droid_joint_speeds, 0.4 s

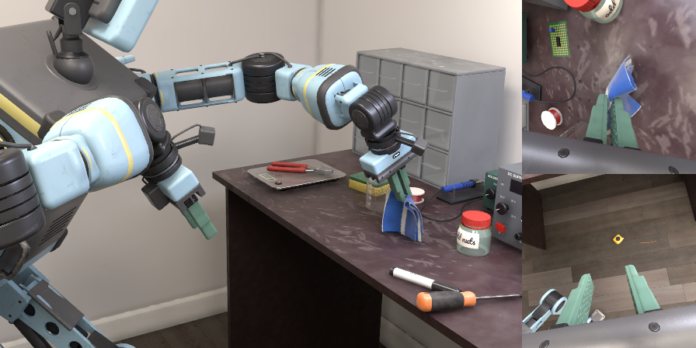R joints 138 46 -89 138 -98 69 -131, 417 -86 899, 34 37 -87, 74 -68 0, 41. L joints 134 31 -103 69 74 -83 -5, 709 300 849, 30 31 -90, -63 -64 -44, 6. Torso joints 279. Camera 799 -1034 1327, -27 91 -32, 96 28 0

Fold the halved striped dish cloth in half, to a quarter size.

[0.00, 0.00, 0.00, 0.00, 0.00, 0.00, 0.00, 0.63, 0.02, 0.01, -0.20, 0.64, -0.50, -0.10, 0.69, 0.93, 0.000]
